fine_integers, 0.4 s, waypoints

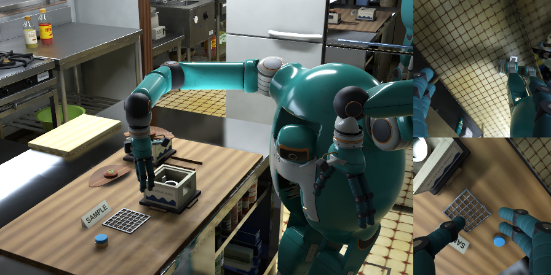R 503 -213 164, -1 0 -100, 18 98 0, 45, tips 0 -32 146, 12 30 147, -12 31 147. L 281 338 295, 0 0 -100, 0 -100 0, 126, tips 0 75 145, 12 -74 147, -12 -74 147. Base. Camera 1057 1047 896, -48 -78 -40, -85 52 -1
50302,-21345,16442,-2777,-31220,-28,4521,0,-3174,14588,1151,3045,14678,-1152,3070,14664,28074,33843,29465,31415,2,8,12610,0,7515,14544,1152,-7410,14652,-1151,-7410,14652,0,0,0

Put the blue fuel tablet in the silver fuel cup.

50306,-21380,16392,-2777,-31216,-31,4544,0,-3185,14584,1151,3039,14686,-1151,3035,14676,28074,33803,29467,31415,1,1,12610,0,7516,14544,1151,-7410,14652,-1152,-7410,14652,5187,5279,0
